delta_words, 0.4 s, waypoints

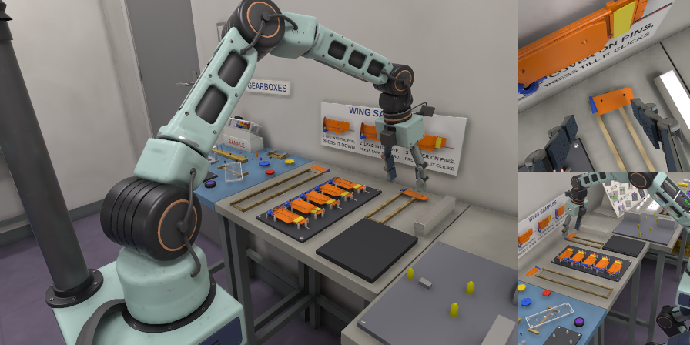R 367 373 798, 26 96 14, 48 0 -87, 80. Base. Camera 423, -3 38 92, 100 7 0

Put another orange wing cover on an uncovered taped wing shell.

R right 26 down 4 near 6 tipaway 2 cw 2 tipright 3 B500500500
